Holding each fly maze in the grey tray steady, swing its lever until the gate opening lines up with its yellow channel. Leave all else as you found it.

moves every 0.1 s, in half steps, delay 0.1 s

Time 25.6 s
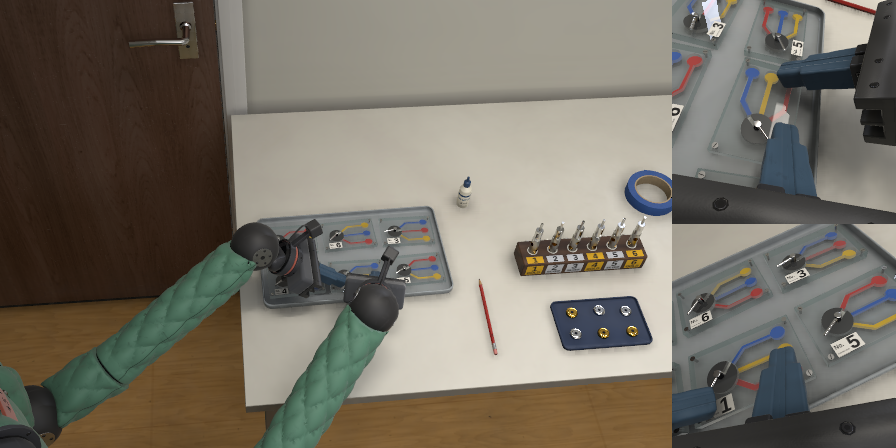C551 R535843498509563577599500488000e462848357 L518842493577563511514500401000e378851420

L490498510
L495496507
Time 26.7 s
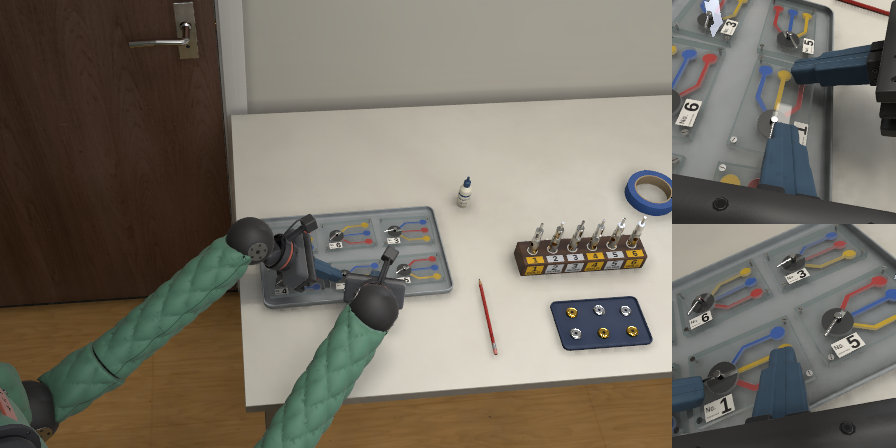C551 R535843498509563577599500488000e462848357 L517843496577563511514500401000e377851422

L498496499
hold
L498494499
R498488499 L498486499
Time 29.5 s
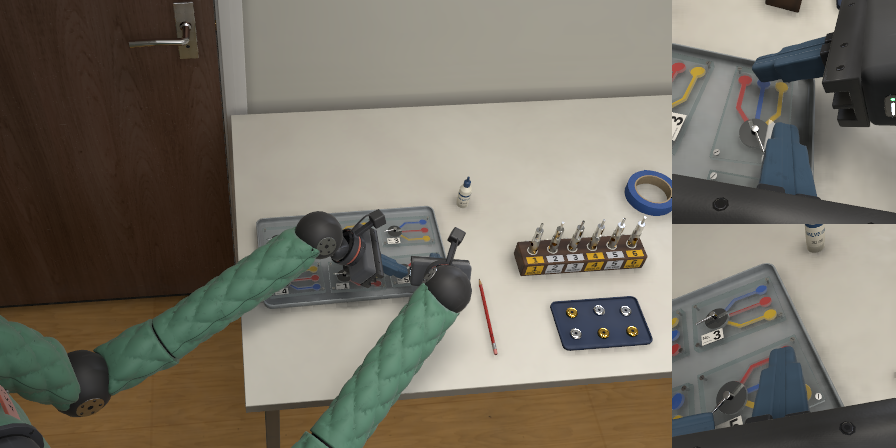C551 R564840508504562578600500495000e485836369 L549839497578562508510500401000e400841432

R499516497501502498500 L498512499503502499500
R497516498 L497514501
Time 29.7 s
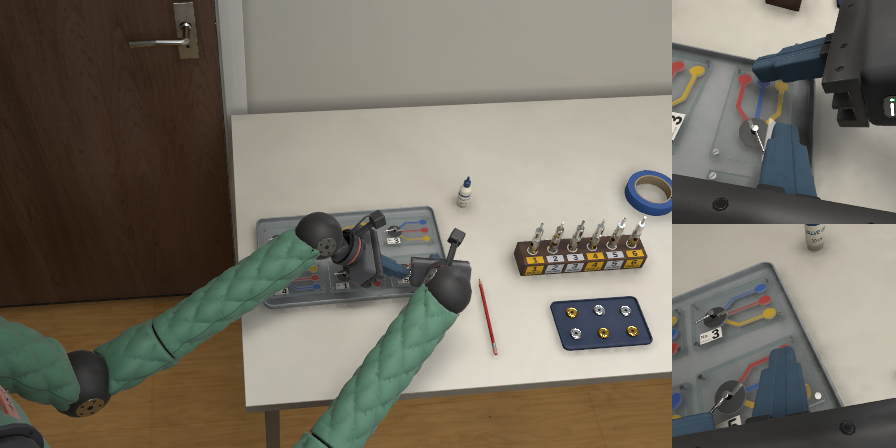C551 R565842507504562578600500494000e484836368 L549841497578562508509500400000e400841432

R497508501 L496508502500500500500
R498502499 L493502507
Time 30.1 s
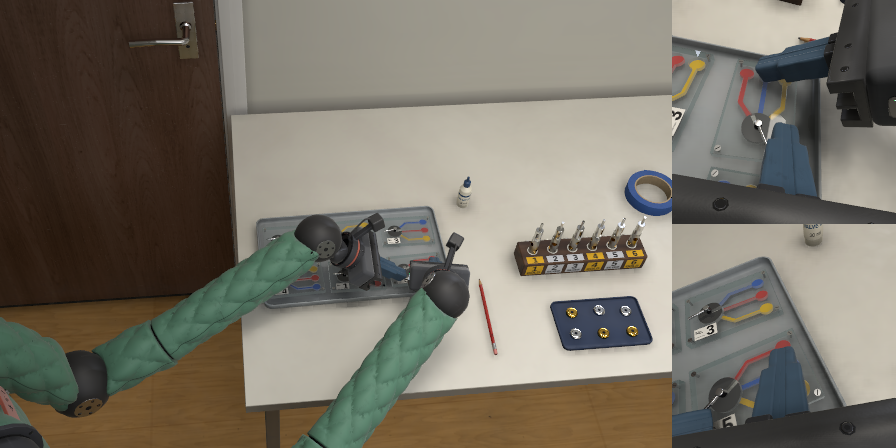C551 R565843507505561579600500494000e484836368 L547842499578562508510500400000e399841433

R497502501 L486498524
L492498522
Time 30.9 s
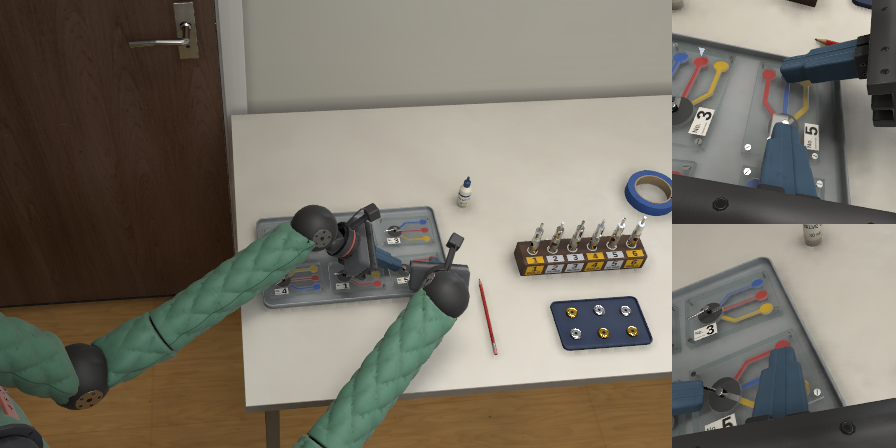C551 R565843507505561579600500494000e484836368 L546843503578562508509500400000e399841436

R497488501 L497486501e504494515
R495476507 L497476505
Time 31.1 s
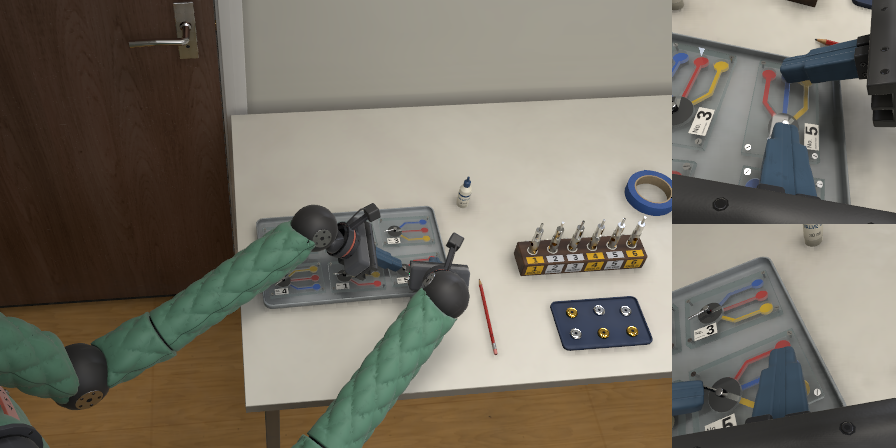C551 R564842507505562579600500494000e484836368 L546842503578562508509500400000e399841436

R489470544500496500500 L492474536500494500500
R482478582500492500500 L487480569499490497500
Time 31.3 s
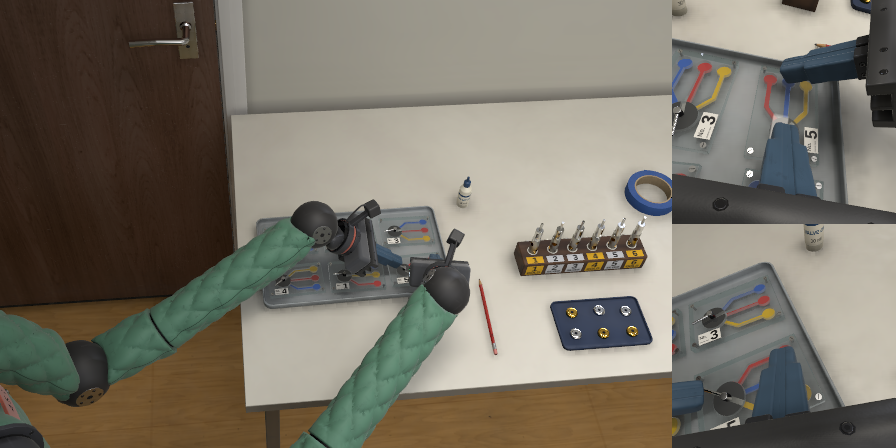C551 R564840511504562579600500495000e485834372 L546839507578562509511500401000e399840438

R479490602501492498500 L482492582499488497500
R480500596503492499500e520448574 L483500578500488500500e508482542
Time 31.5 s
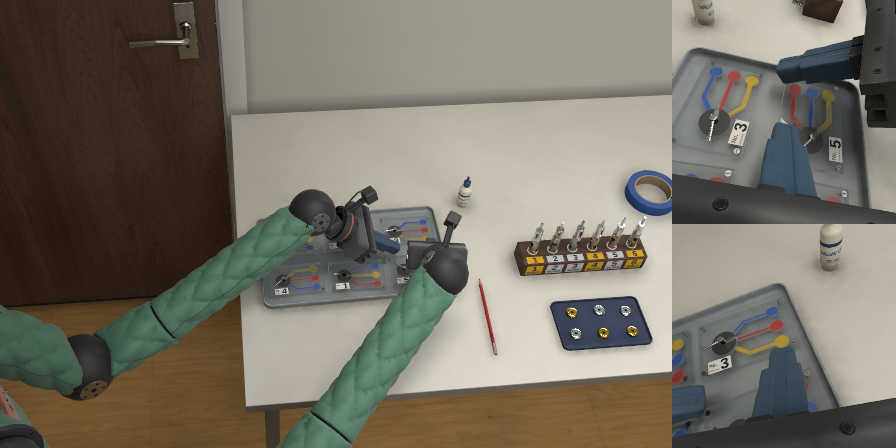C551 R562839525501561579600500499000e486830380 L544839518578561513517500401000e400839441

R486502563 L488498553
R494500527 L493498524501496498500
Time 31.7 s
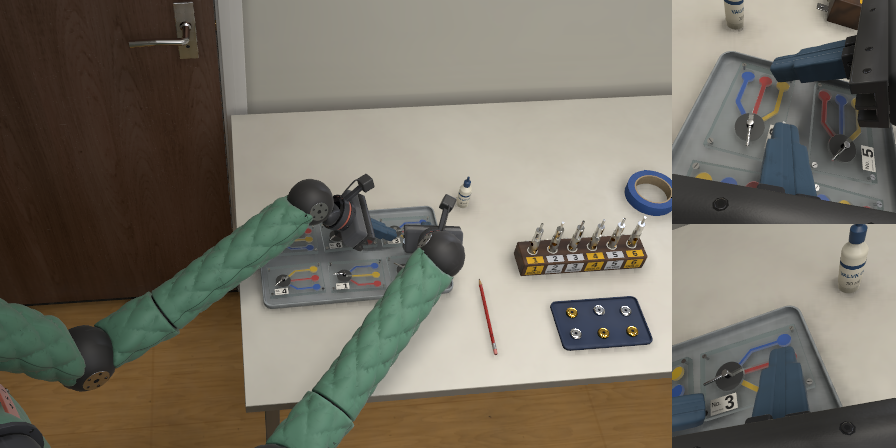C551 R561840531499561579600500501000e487826385 L544839522578561514518500402000e400838445

R497498505 L498498503501498498500
L498496499
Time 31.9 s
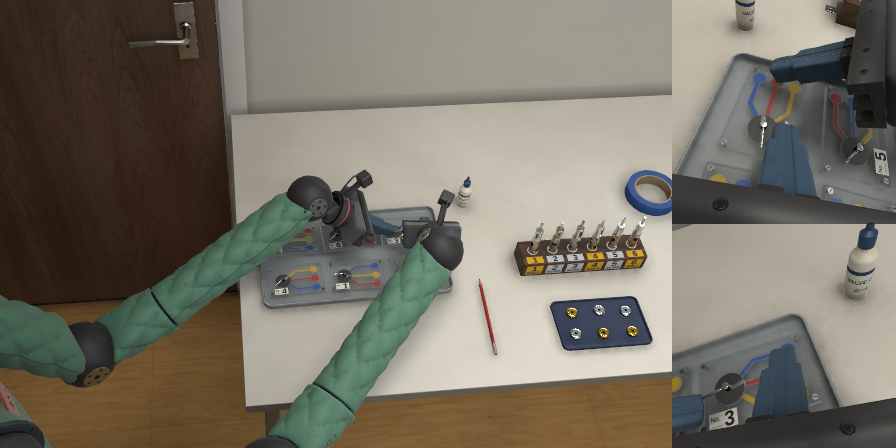C551 R560840531499561579600500501000e487826386 L543839523578561515519500402000e400838444

hold
R498498499
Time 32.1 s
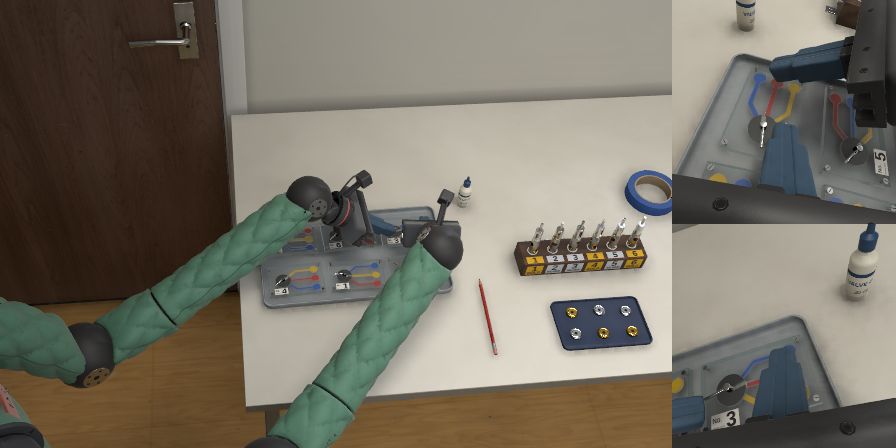C551 R560840531499561579600500501000e487825386 L543839523578561515519500402000e400838444

hold
L498496499
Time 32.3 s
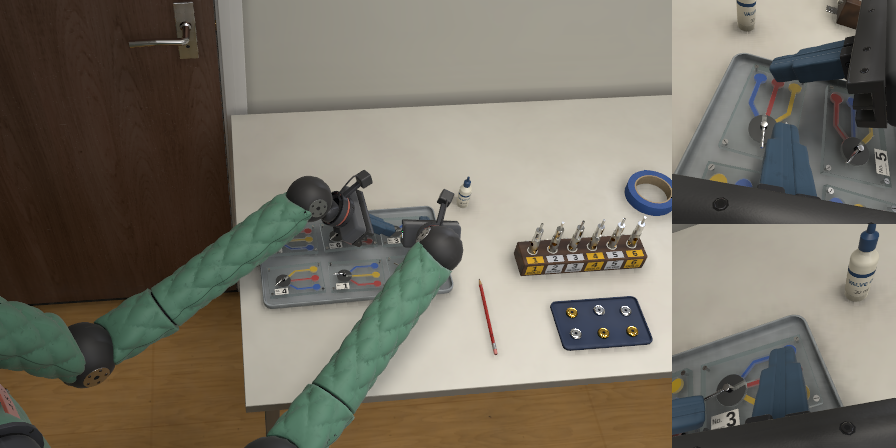C551 R560840532499561579600500501000e487825386 L543839523578561515519500402000e400838444

R499496497
R501496496500498500500 L499494497
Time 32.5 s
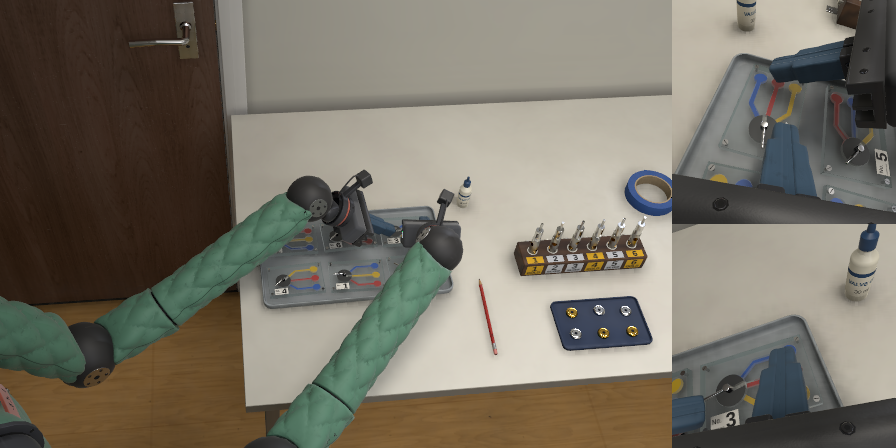C551 R561840531499561579600500501000e487826386 L543839523578561515519500402000e400838444

hold
hold
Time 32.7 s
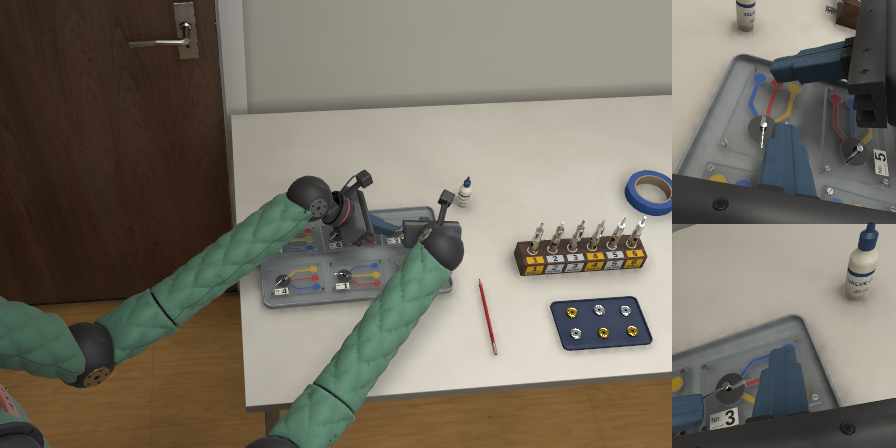C551 R561840531499561579600500502000e488825386 L544839523578561515519500402000e400838444

hold
R497506501 L499506502
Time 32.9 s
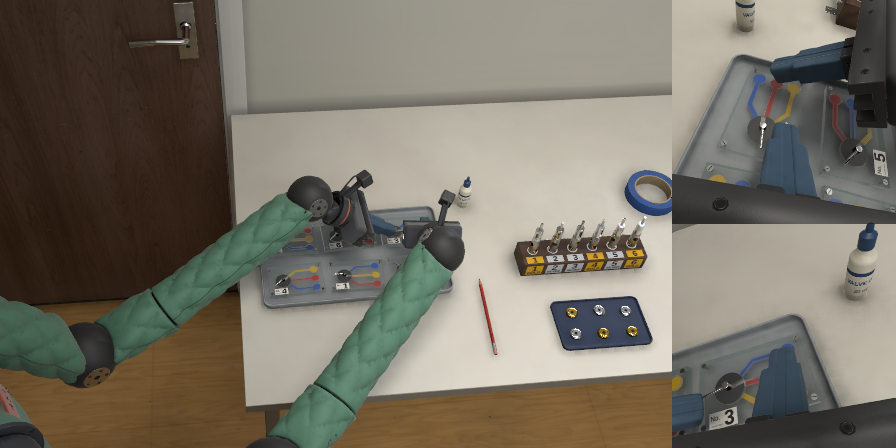C551 R561840531499561579600500502000e488825386 L544839523578561515519500402000e400838444

R497516501 L498516503
R498516499 L496516502
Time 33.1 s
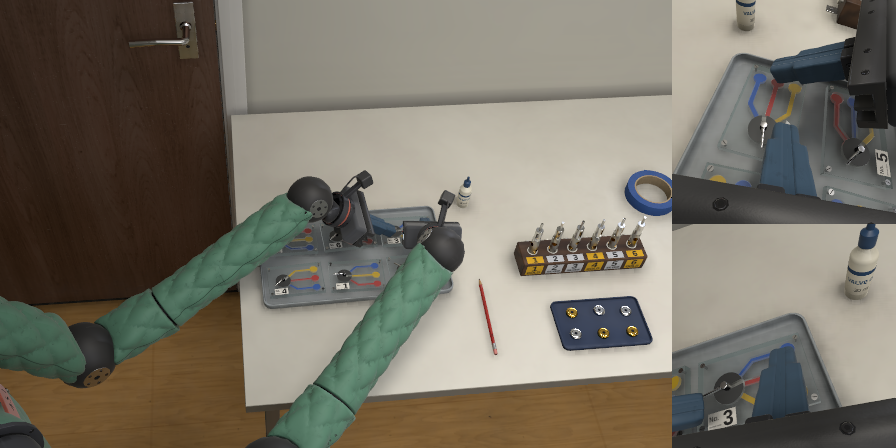C551 R561842531499561579600500502000e487826386 L544841523578561515519500402000e400838444

R498510499 L496508502
L497502505
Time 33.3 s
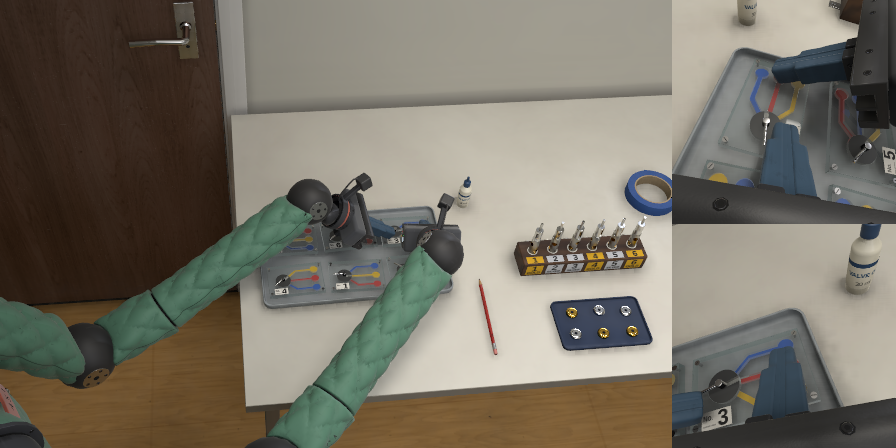C551 R561843531499560580600500502000e487826386 L543842524578561515519500402000e400838444

L495500511
L494498515
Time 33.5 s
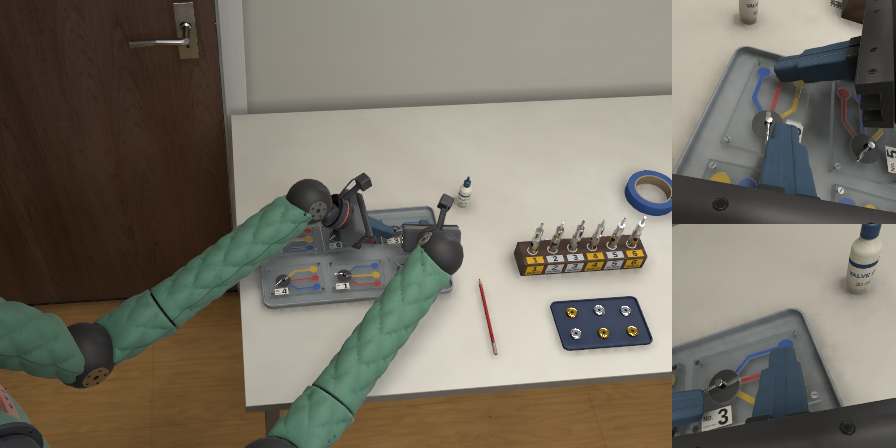C551 R561843531499560580600500502000e487826386 L543843525578561515519500402000e400838445

L495496518
L498496518
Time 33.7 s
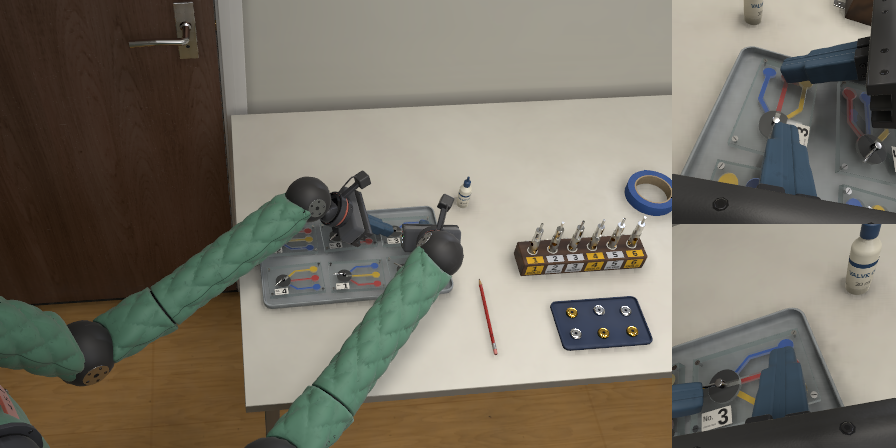C551 R561843531499560580600500502000e487826386 L543842527578561515519500402000e400837446

L499496512
L498498506
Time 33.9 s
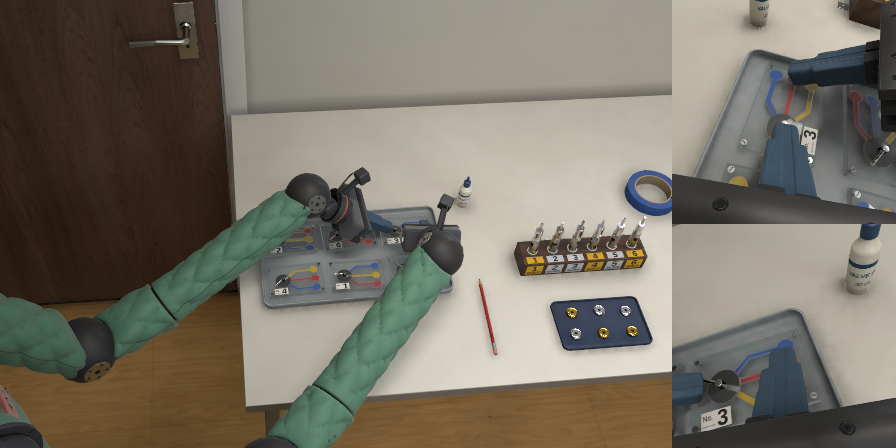C551 R561843531499560580600500502000e487826386 L543842528578561515519500402000e400837447

L499498502
hold
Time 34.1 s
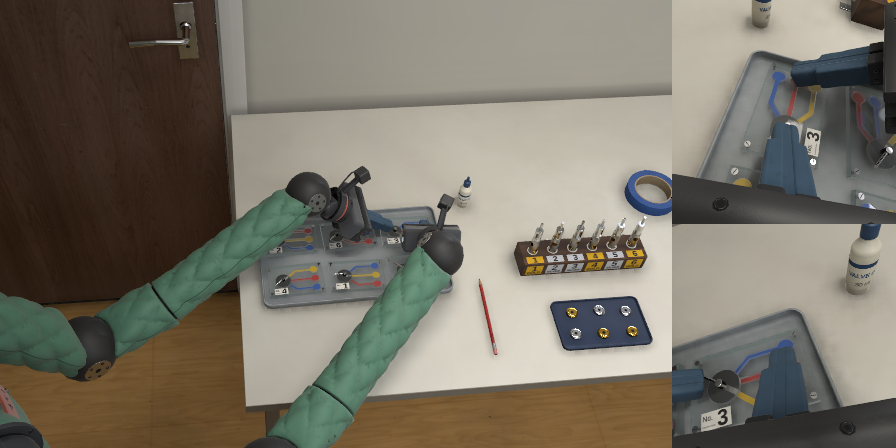C551 R561843531499560580600500502000e487826386 L543843529578561515519500402000e400837447

hold
hold
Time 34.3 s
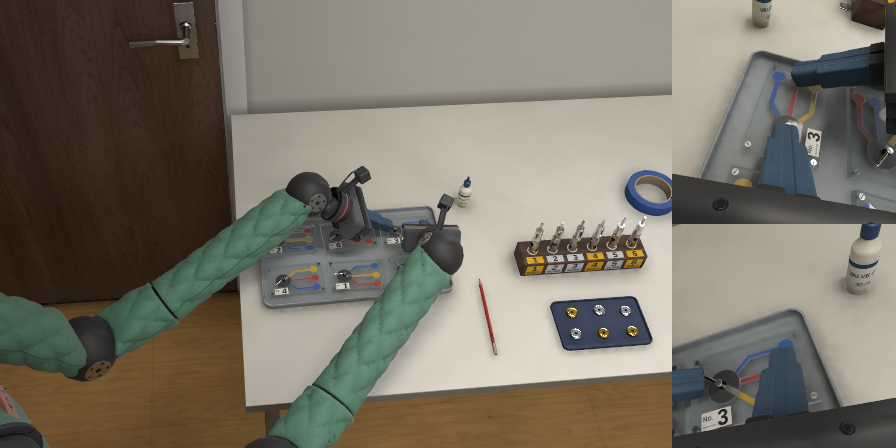C551 R561843531499560580600500502000e487826386 L543843529578561515519500402000e400837447

R498488499 L498486499
R497474498 L498474499
R500460493 L491466499e504492515
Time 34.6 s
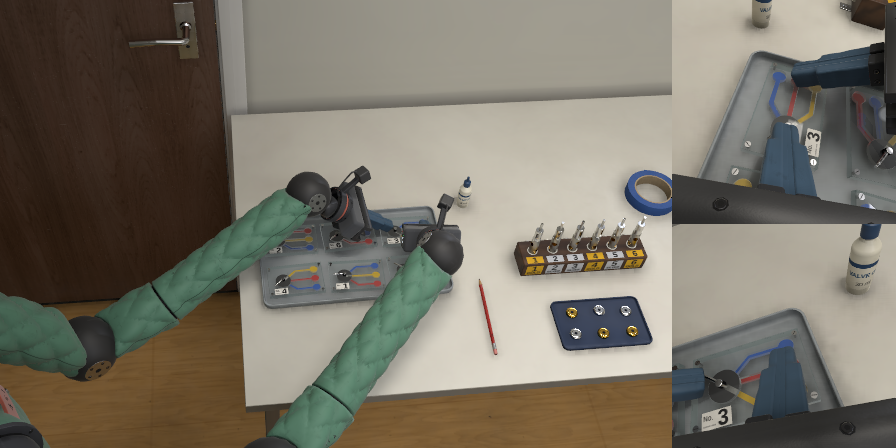C551 R561841531499561580600500502000e487825386 L543840529578561515519500402000e400836447

R500456483500500500540 L482458498500500500540e500496514
R503436468500500500540 L466438496500500500540e495498514
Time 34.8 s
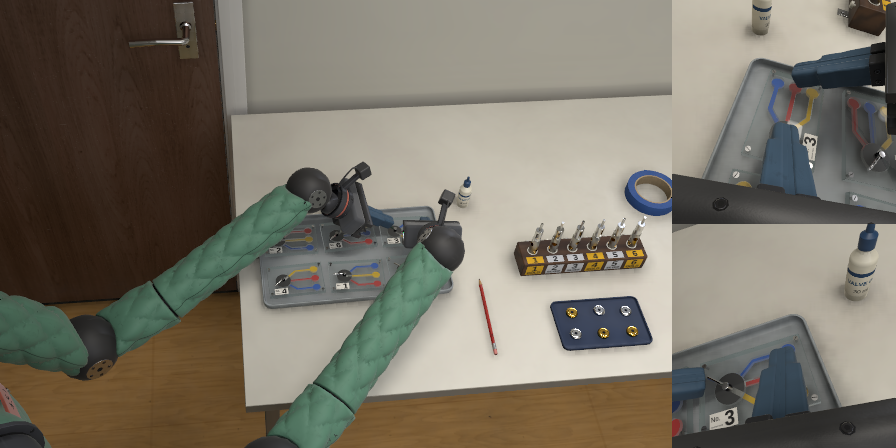C551 R561838530499561579600500501000e488826385 L542838529578561515519500402000e399837448

R506420453500500500540 L453420494500500500540e490500515
R509414441500500500540 L440416495500500500540e489502509
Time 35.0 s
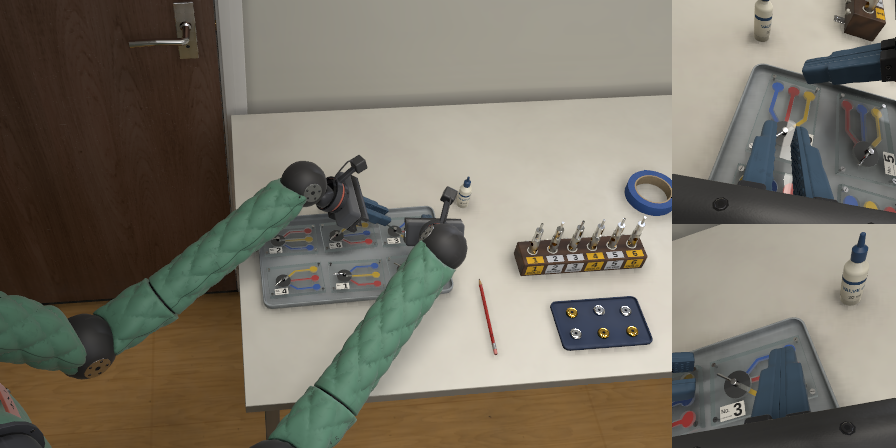C551 R562830526499561579600500501019e489827382 L538830528578561515519500402036e397837449

R510422436500500500540 L436422495500500500540e508502481
R512432433500500500540 L432430497500500500540e508504478
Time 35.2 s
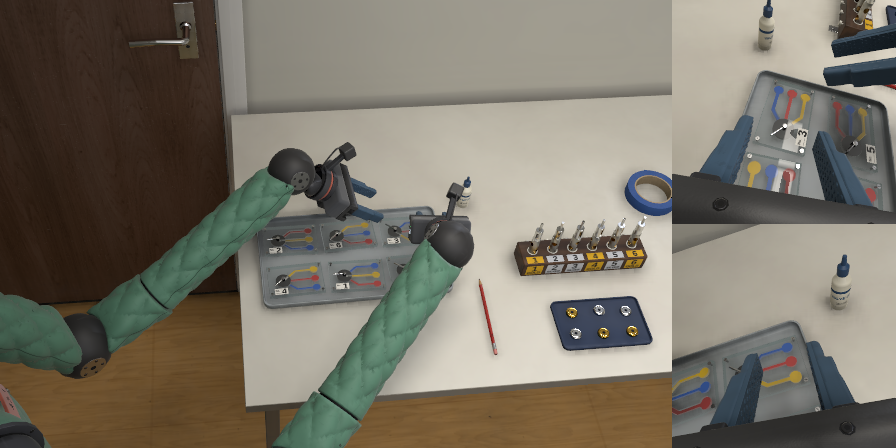C551 R562822520499561579600500501059e491828379 L531822528578561516520500402075e397838447

R511442435500500500540 L433442495500500500526
R508460450500500500522 L446462497
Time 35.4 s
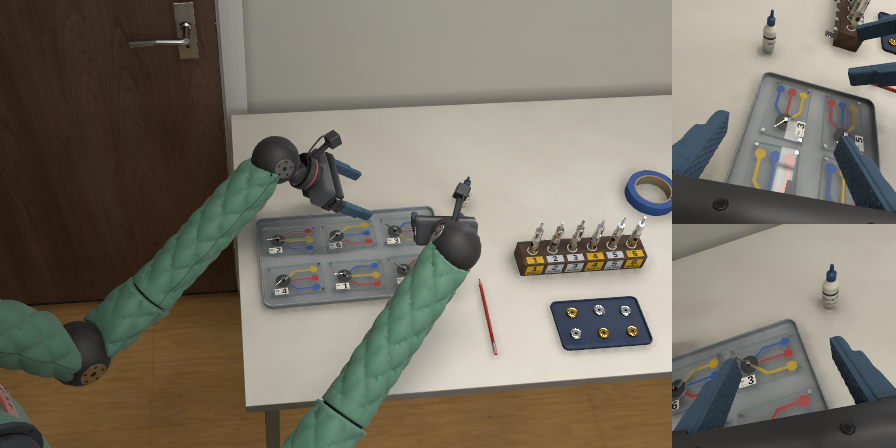C551 R564815512499561579600500501099e492829375 L524815527578561516520500402110e396840445

R503474468 L466474501
R497490486 L483488500
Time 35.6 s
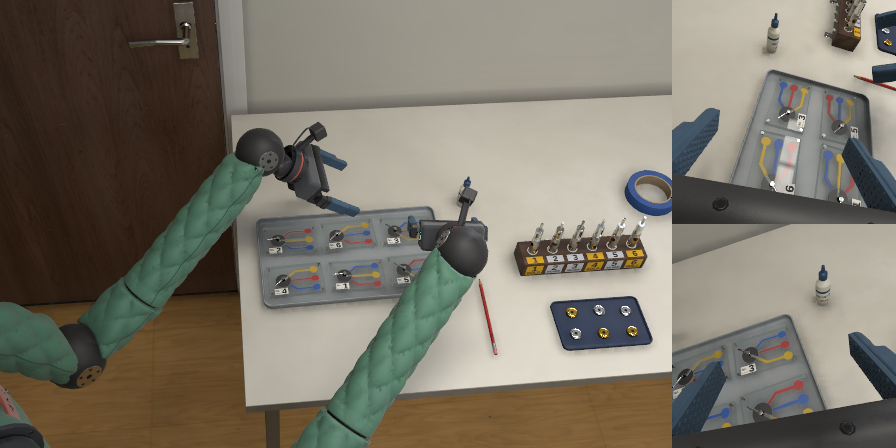C551 R565811507500561579600500501110e493830373 L519811527578561516520500402110e394840445

hold
R498498499
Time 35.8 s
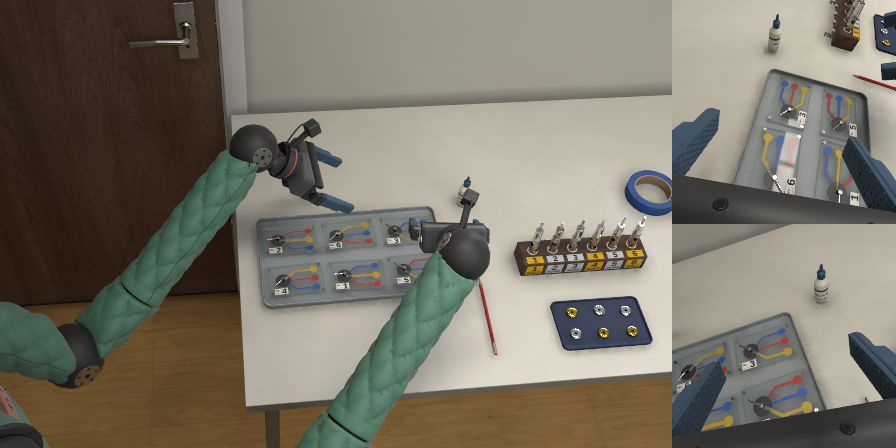C551 R565811506499561579600500501110e493830373 L518811527578561516520500402110e394840445

hold
R498496499
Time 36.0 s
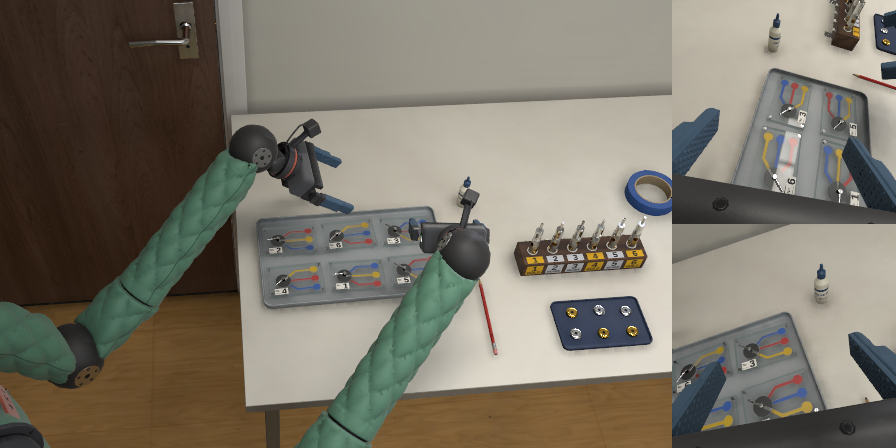C551 R565811506499561579600500501110e493830373 L518811527578561516520500402110e394840445

L498496499
L498496499
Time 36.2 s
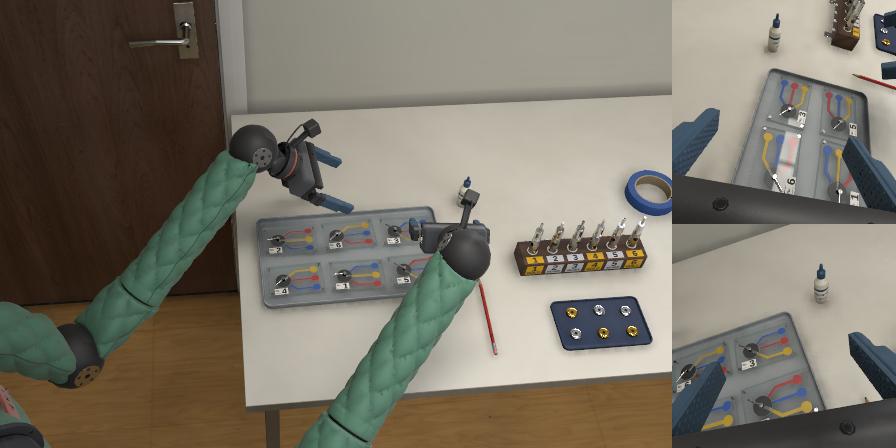C551 R565811506499561579600500501110e493830373 L518811527578561516520500402110e394840445

hold
R498496499
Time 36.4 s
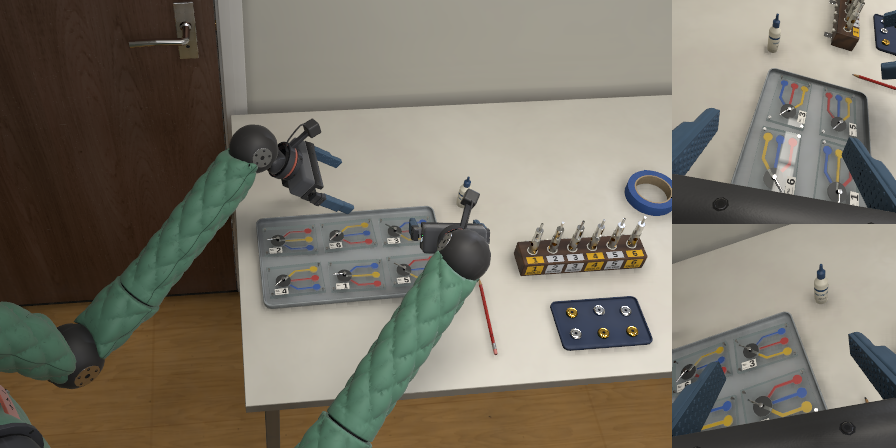C551 R565811506499561579600500501110e493830373 L518811527578561516520500402110e394840445

hold
hold
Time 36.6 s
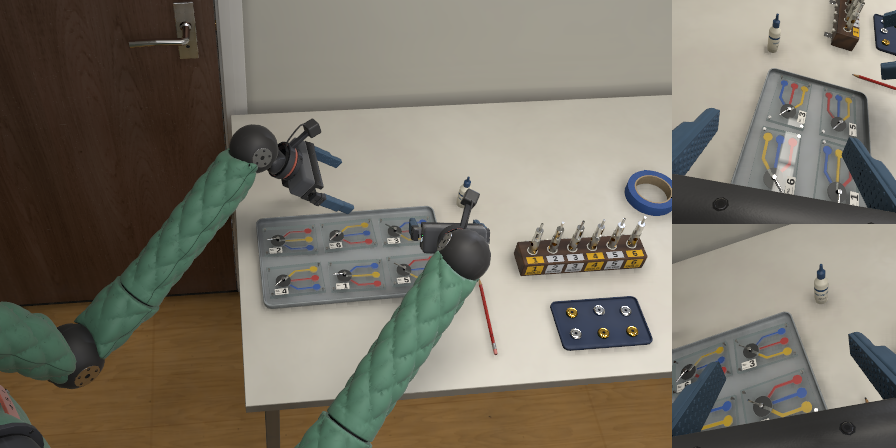C551 R565811506499561579600500501110e493830373 L518811527578561516520500402110e394840445

done
